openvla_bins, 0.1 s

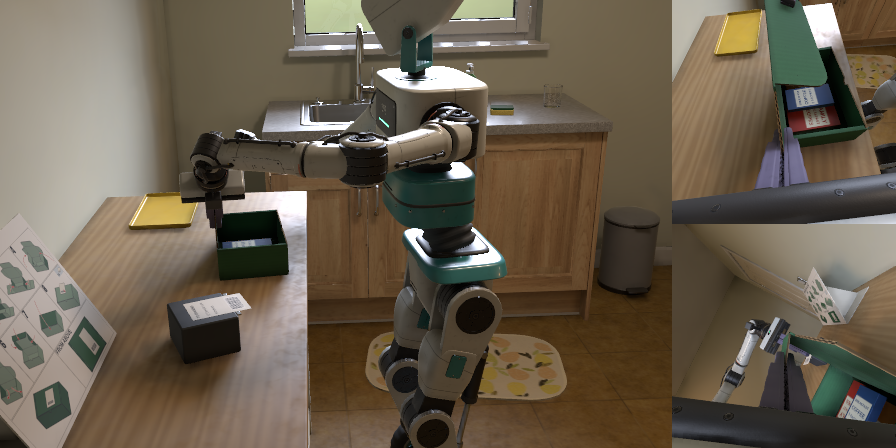R -267 -143 1872, -8 26 -96, -32 91 27, 2. L -266 -6 1684, -9 50 86, 99 -7 15, 2. Base. Camera 727, -2 -94 -35

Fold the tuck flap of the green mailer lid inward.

125 132 129 123 118 157 1 128 128 128 128 128 128 0 128 128 128
